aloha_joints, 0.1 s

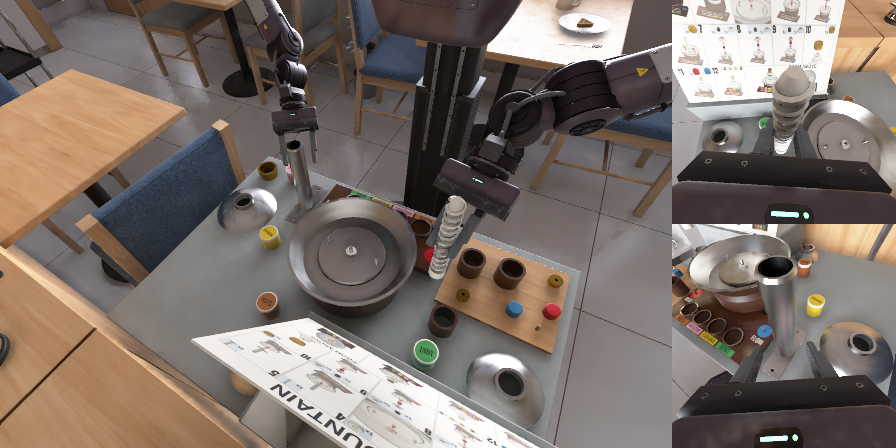R joints 53 89 -131 127 29 -7 -134, 304 -233 878, 62 45 -64, 58 -81 0, 62. L joints 69 74 -101 134 -13 -50 -83, 474 184 1002, 75 -13 -65, -18 -98 0, 25. Torso joints 811. Base. Camera 802 230 1455, -49 -37 -79, -52 85 -8
[1.202, 1.293, -1.768, 2.331, -0.222, -0.877, -1.444, 0.23, 0.921, 1.554, -2.282, 2.216, 0.507, -0.116, -2.333, 0.56, 0.811, 0.000, 0.000, 0.000]

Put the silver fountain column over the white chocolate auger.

[1.199, 1.078, -1.687, 2.290, -0.423, -0.997, -1.252, 0.12, 0.921, 1.555, -2.282, 2.217, 0.508, -0.115, -2.334, 0.56, 0.811, 0.000, 0.000, 0.000]
